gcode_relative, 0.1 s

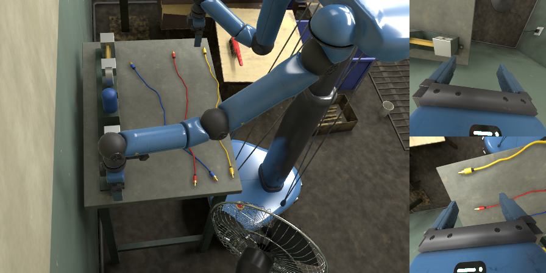R 316 -392 130, 0 0 -100, 0 100 0, 94. L 682 367 232, 0 0 -100, 0 100 0, 94. Base. Camera 626 983 1439, -17 -53 -83, -98 15 11

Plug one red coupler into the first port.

M100 (base) 10.7 -20.5 0.2
